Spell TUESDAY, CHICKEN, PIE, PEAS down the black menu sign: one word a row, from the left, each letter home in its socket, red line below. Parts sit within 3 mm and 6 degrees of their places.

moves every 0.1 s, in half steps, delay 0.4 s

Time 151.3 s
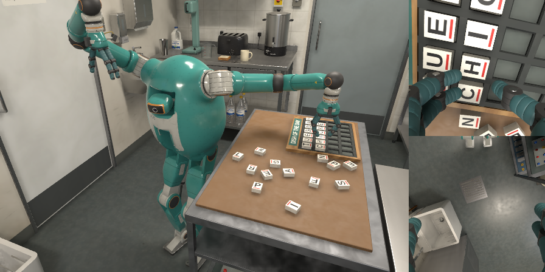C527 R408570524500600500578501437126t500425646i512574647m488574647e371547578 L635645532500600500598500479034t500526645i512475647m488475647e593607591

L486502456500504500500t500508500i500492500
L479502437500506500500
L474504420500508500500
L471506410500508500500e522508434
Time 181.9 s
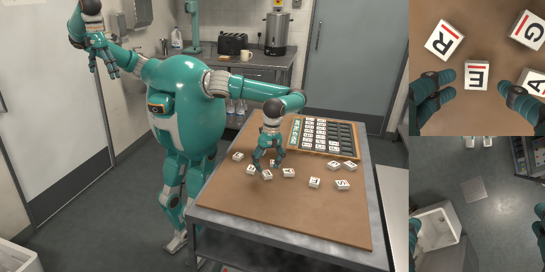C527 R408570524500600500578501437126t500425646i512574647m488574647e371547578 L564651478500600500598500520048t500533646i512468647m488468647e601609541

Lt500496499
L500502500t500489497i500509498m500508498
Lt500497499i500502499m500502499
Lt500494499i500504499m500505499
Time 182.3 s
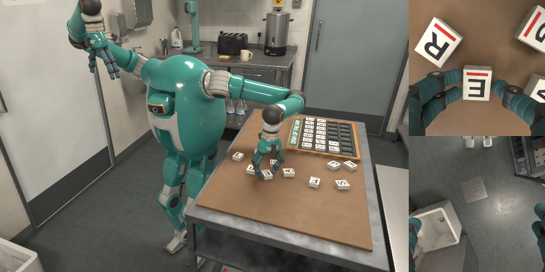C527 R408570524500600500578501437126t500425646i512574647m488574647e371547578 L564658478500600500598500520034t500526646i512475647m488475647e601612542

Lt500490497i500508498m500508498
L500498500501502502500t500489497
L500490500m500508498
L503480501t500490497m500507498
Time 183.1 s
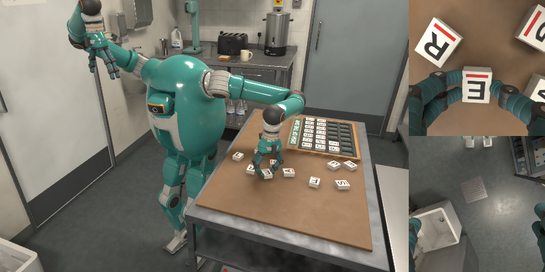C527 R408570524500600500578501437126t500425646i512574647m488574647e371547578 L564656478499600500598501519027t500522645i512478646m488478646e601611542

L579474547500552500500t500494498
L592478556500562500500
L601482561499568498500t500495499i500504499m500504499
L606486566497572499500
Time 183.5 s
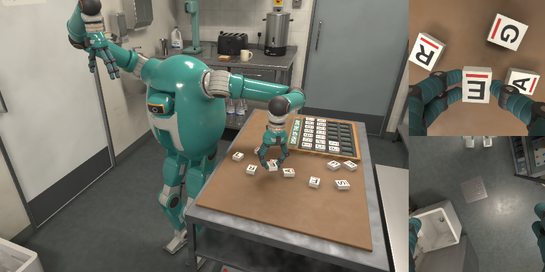C527 R408570524500600500578501437126t500425646i512574647m488574647e371547578 L573649484500600500600500500028t500522645i512477647m488477647e602609550

L607492569499574498500
L605498570499576498500
L604502571499576498500t500496499i500503499m500503499
L604502571499576498500
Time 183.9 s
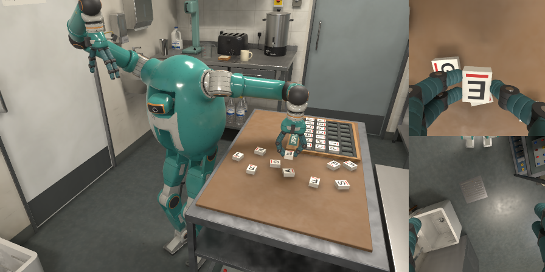C527 R408570524500600500578500437126t500425646i512574647m488574647e371547578 L594645497499600500588501453028t500523646i512477647m488477647e601608568

L603502574499574498500e484490545
L602500576498574496500e485500534
L602500576498574496500e489506523
L599502575499574498500e493504514
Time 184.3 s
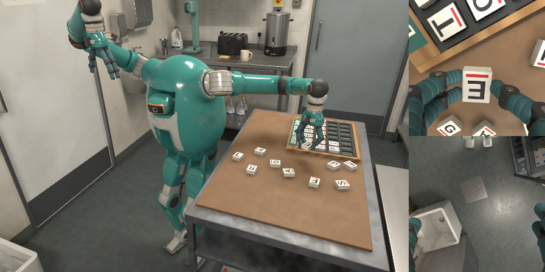C527 R408570524500600500578500437126t500425646i512574647m488574647e371547578 L616645513499600500551501414029t500523646i512477647m488477647e598605582

L589510569499568498500e497502508
L577516561499558498500e499500503
L556520545499544498500
L537520527501528497500
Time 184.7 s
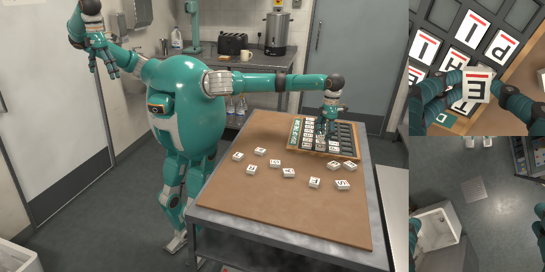C527 R408570524500600500578500437126t500425646i512574647m488574647e371547578 L638645529499600500500500400029t500523646i512477647m488477647e595606588

L518514511501514497500
hold
L500500500
hold
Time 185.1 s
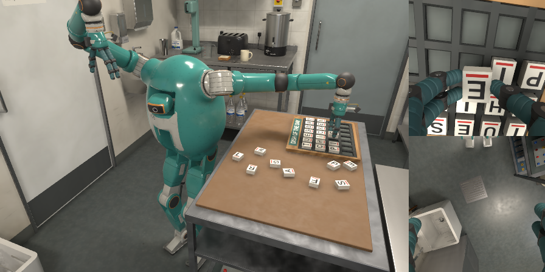C527 R408570524500600500578500437126t500425646i512574647m488574647e371547578 L650649540499600500467499406029t500523646i512477647m488477647e595605588

L500500500
L498508501500502500500
L498514501
L500518500
L500516500
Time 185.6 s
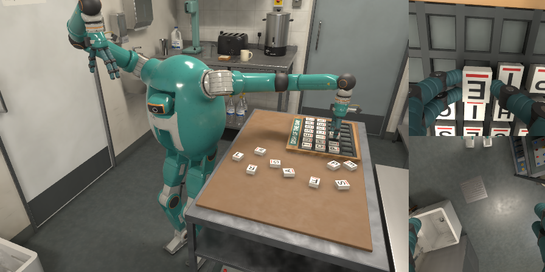C527 R408570524500600500578501437126t500425646i512574647m488574647e371547578 L651649540500600500465500406029t500523646i512477647m488477647e595605588

L500514500
L499510498
L499508498
L500506500
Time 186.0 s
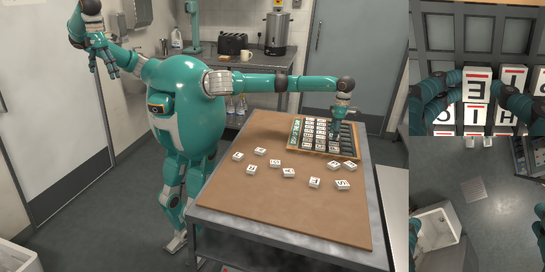C527 R408570524500600500578501437126t500425646i512574647m488574647e371547578 L651652541500600500464500407029t500523646i512477647m488477647e595607588

hold
hold
hold
Lt500498500i500502500m500502500
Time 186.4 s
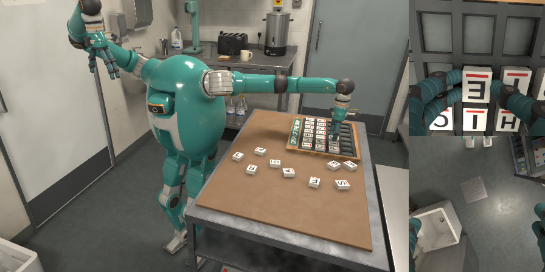C527 R408570524500600500578501437126t500425646i512574647m488574647e371547578 L651654541500600500464500407029t500523646i512477647m488477647e595608588

Lt500501500i500501500m500501500
Lt500502500i500498500m500498500
Lt500503500i500497500m500497500
L500496500t500504500i500497500m500497500
L500492500
L499484498
L499480498t500502500
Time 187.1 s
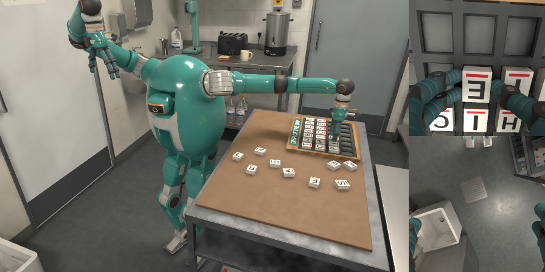C527 R408570524500600500578501437126t500425646i512574647m488574647e371547578 L651654541500600500464500407032t500524646i512475647m488475647e595608588

L500486500
hold
hold
hold
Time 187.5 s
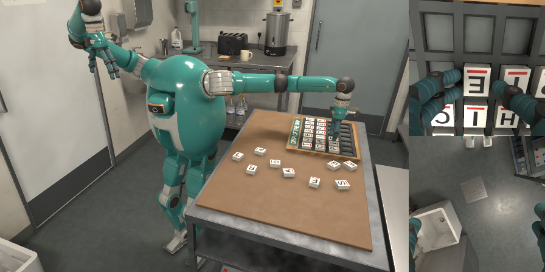C527 R408570524500600500578501437126t500425646i512574647m488574647e371547578 L651651540500600500464500407037t500527646i512474647m488474647e595606588

L495488489500494500500t500505500i500494500m500494500e501504493
L490478474500486500500
L483478453500474500500
L474484435500464500500
L467490416500454500500
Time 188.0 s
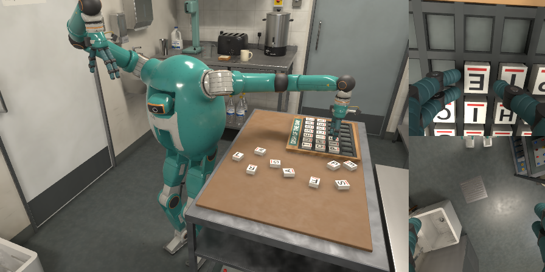C527 R408570524500600500578501437126t500425646i512574647m488574647e371547578 L651651541499600500465500406038t500528646i512473647m488473647e595606588

L463496401501446502500e519514441
L458500391501442502500e519518427
L457502388501440502500e516518422
L460512395501442502500e511518424
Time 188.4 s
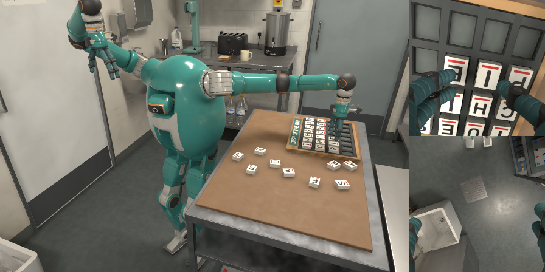C527 R408570524500600500578501437126t500425646i512574647m488574647e371547578 L647646529500600499486500401048t500533646i512468647m488468647e598606581

L467522410500450500500e505522431
L476526434500462500500
L484522457500474500500
L493512479
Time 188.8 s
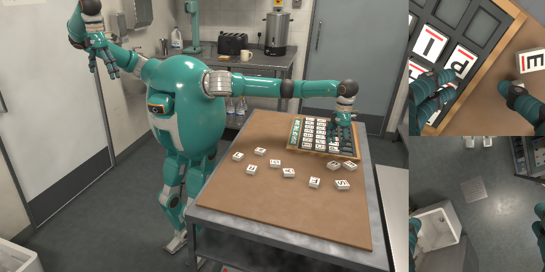C527 R408570524500600500578501437126t500425646i512574647m488574647e371547578 L638647505500600500528500404048t500533646i512468647m488468647e601610565

L497504495
hold
hold
L498520501t500495500i500505500m500505500
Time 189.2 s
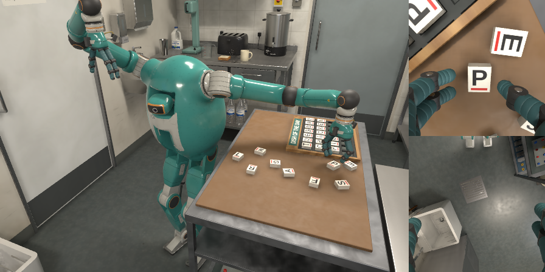C527 R408570524500600500578501437126t500425646i512574647m488574647e371547578 L633652493500600500551500414048t500533646i512468647m488468647e601613557

L498538501500498500500i500511500m500511500
L499534503t500495500i500506500m500506500
L501520502t500494500i500506500m500506500
L500508500t500494500
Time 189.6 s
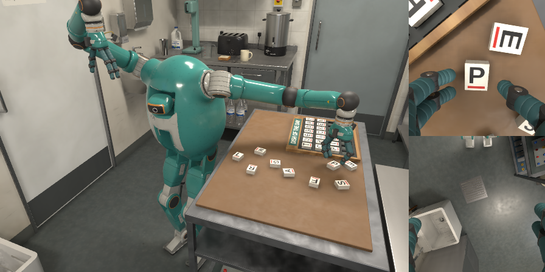C527 R408570524500600500578501437126t500425646i512574647m488574647e371547578 L633653493500600500551500414046t500532646i512468647m488469647e601614558

Lt500494498i500506498m500506498
Lt500491496i500509497m500509497
Lt500493497i500508498m500508498
Lt500492497
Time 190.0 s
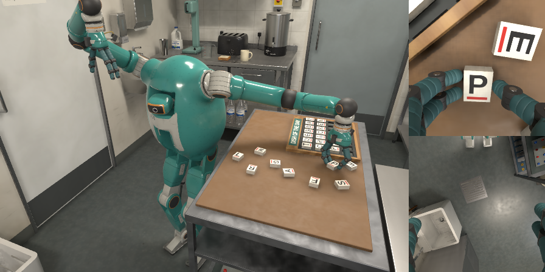C527 R408570524500600500578501437126t500425646i512574647m488574647e371547578 L633658493500600500552500414031t500525646i512477647m488477647e600616558

L500498500t500489497i500509498m500509498
L500490500
L501480502
L504472503500492500500t500490498i500508498m500508498
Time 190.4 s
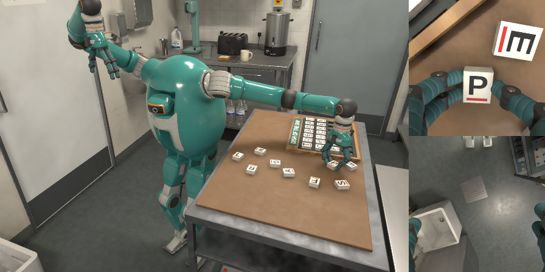C527 R408570524500600500578501437126t500425646i512574647m488574647e371547578 L633658493500600500552500414028t500524645i512479646m488479646e600616558

L507466506500480500500t500491498
L512464512500464500500t500492498i500507498m500507498e504492498
L517466518501452502500t500493498i500506499m500506499e502494499
L523472520501438502500t500494498i500505499m500505499e501494502
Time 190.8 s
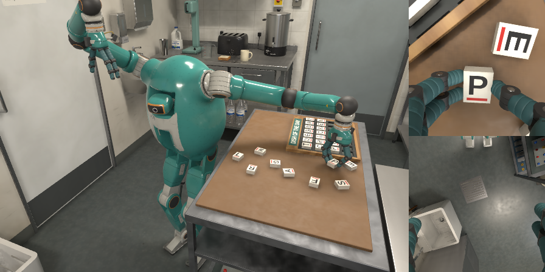C527 R408570524500600500578501437126t500425646i512574647m488574647e371547578 L633655493500600500554500416027t500523645i512479647m488479647e601614558

L526478523501426502500t500495499i500504499m500504499e502490504
L530482526501418502500t500496499e504478514
L531486530502414499500i500503499m500503499
L531492530502412499500t500497499
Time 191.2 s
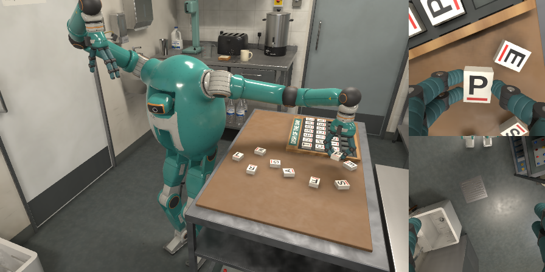C527 R408570524500600501578501437126t500425646i512574647m488574647e371547578 L637648496500600500579500439028t500524645i512479647m488479647e601612558

L531498528501412502500
L531502528501412502500
L531502528500410500500t500496499e497510499
L531506530502410499500t500495498e496514497
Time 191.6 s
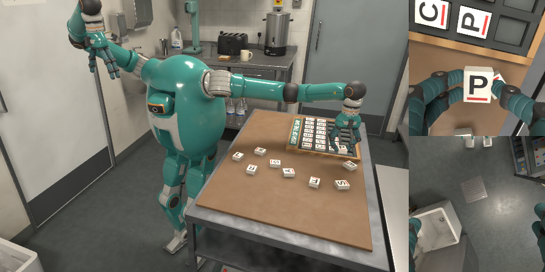C527 R408570524500600500578501437126t500425646i512574647m488574647e371547578 L643644502500600500600500497029t500524646i512479647m488479647e602609561

L531512528500412500500t500494498i500504499m500504499
L529516524501422502500
L525514521501432502500t500493499i500505499m500505499
L518512514500450500500t500493498
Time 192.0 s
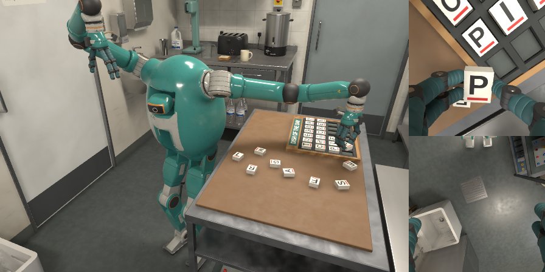C527 R408570524500600501578501437126t500425646i512574647m488574647e371547578 L650645509500600500581500559029t500524645i512479647m488479647e601611561

L511510510501468497500
L504506505502484499500t500494498
L501502502500494500500t500496499
Li500504499m500504499
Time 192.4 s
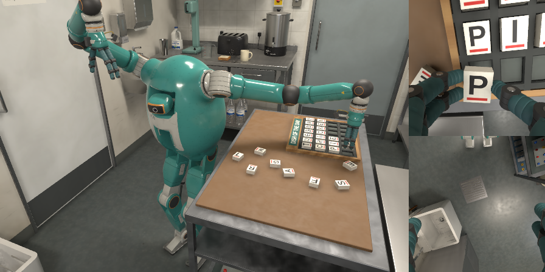C527 R408570524500600500578501437126t500425646i512574647m488574647e371547578 L655648513500600500542500591028t500524645i512479647m488479647e601612560

hold
L500502500t500496499
L501512497
L500522496i500503499
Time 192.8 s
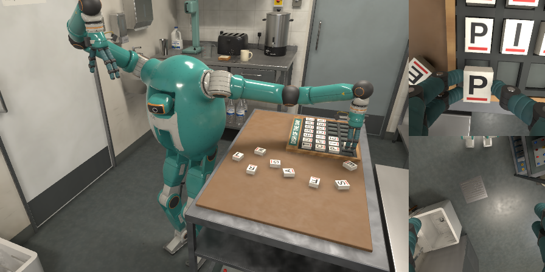C527 R408570524500600500578501437126t500425646i512574647m488574647e371547578 L655649514500600500535500594028t500524645i512479647m488479647e601613561

L499524498500498500500m500503499
L499520498t500497499
L500514500
L500510500
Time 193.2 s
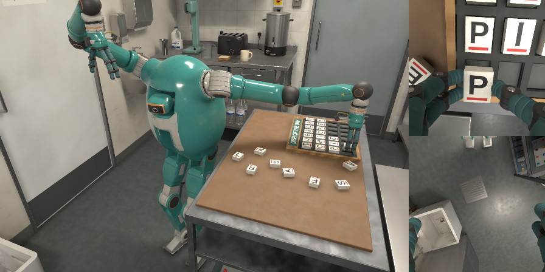C527 R408570524500600500578501437126t500425646i512574647m488574647e371547578 L656651513500600500535500594029t500524645i512479647m488479647e601614560

L500508500t500494499i500504499m500504499e499510494
hold
L500502500i500505499m500505499
Li500504499
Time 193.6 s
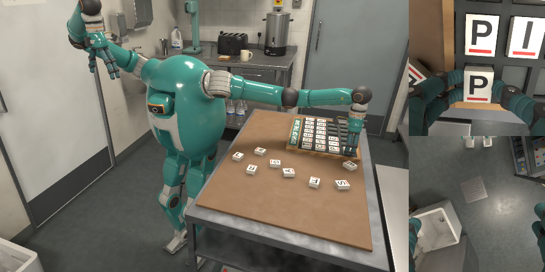C527 R408570524500600500578501437126t500425646i512574647m488574647e371547578 L655655513500600500534500594029t500525645i512479647m488479647e600616561

Lt500496499m500504499
Lt500497499i500503499m500503499
Lt500498499i500502499m500502499
Lt500499500i500501500m500501500
Lt500501500i500499500m500499500
